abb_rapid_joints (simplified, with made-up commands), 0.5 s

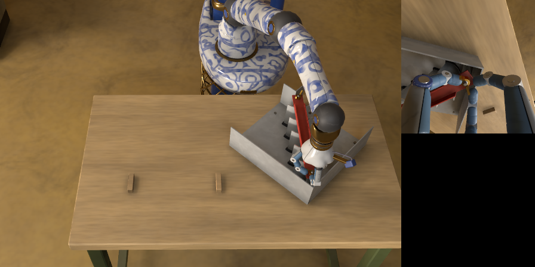R joints -21 57 -14 44 12 80 72, 660 176 973, 0 1 -100, 49 -87 -1, 22, tips 0 -21 133, 16 9 133, -9 16 131. Torso joints 528. Base. Camera 1427 -157 2141, -62 1 -79, 1 100 1
MoveAbsJ [-21.4,56.7,-14.0,43.9,12.3,80.5,72.0], v10, fine, tool0;
g_MoveTo 21.8;
Set_thumb [0.0,-20.6,133.5];
Set_index [15.7,8.9,132.9];
Set_middle [-8.9,15.7,131.5];
Set_torso [527.6];
Set_base [0.0,0.0,0.0];

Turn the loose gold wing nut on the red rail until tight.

MoveAbsJ [-20.2,55.3,-9.1,45.5,8.1,79.5,45.8], v40, fine, tool0;
g_MoveTo 24.0;
Set_thumb [0.0,-14.0,130.5];
Set_index [15.5,8.9,132.9];
Set_middle [-27.8,-5.3,131.2];
Set_base [0.2,0.2,0.0];
